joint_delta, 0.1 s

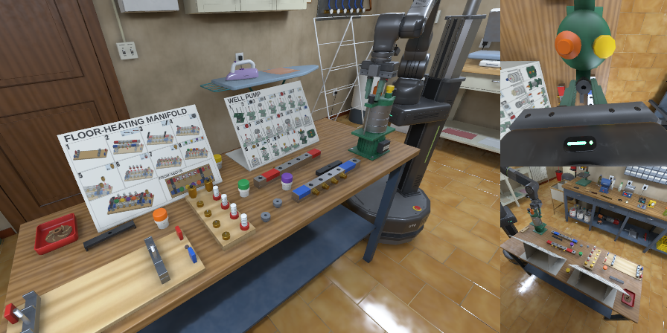R joints -42 37 74 0 69 -167, 506 310 1037, 0 0 -100, -48 88 0, 27. Torso joints 486. Base. Camera 1131 1085 1297, -16 -84 -52, -98 21 -4

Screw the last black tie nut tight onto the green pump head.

R500501499500502656473 B500500500
